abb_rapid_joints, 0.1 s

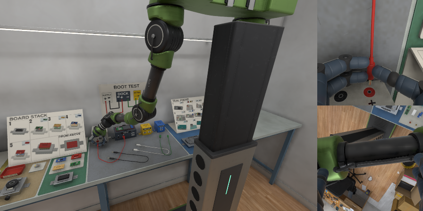R joints 62 56 129 -1 111 1, 170 -382 1563, -20 37 -91, 40 -82 -42, 126, tips 0 -75 146, 12 74 147, -12 74 147. L joints 29 13 60 -55 -54 -94, 471 545 873, 2 21 -98, 4 98 21, 4, tips 0 11 128, 12 -10 130, -12 -10 130. Torso joints 832. Base. Camera -509 480 1525, 87 -36 -35, -37 -93 2
T_ROB_R: MoveAbsJ [62.2,55.5,129.3,-1.1,110.5,1.1], vmax, fine, tool0;
T_ROB_R: g_MoveTo 126.1;
T_ROB_R: Set_thumb [0.0,-74.9,145.6];
T_ROB_R: Set_index [11.5,73.7,146.7];
T_ROB_R: Set_middle [-11.5,73.7,146.7];
T_ROB_L: MoveAbsJ [28.7,12.7,59.8,-55.5,-54.4,-93.7], vmax, fine, tool0;
T_ROB_L: g_MoveTo 3.6;
T_ROB_L: Set_thumb [0.0,11.1,128.2];
T_ROB_L: Set_index [11.5,-9.7,130.4];
T_ROB_L: Set_middle [-11.5,-9.5,130.0];
Set_torso [831.7];
Set_base [0.0,0.0,0.0];

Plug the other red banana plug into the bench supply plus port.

T_ROB_R: Set_index [11.5,73.6,146.8];
T_ROB_R: Set_middle [-11.5,73.6,146.8];
T_ROB_L: MoveAbsJ [28.7,12.7,59.8,-55.4,-54.4,-93.9], vmax, fine, tool0;
T_ROB_L: g_MoveTo 0.0;
T_ROB_L: Set_thumb [0.0,9.4,127.1];
T_ROB_L: Set_index [11.5,-5.7,128.2];
T_ROB_L: Set_middle [-11.5,-6.8,128.2];
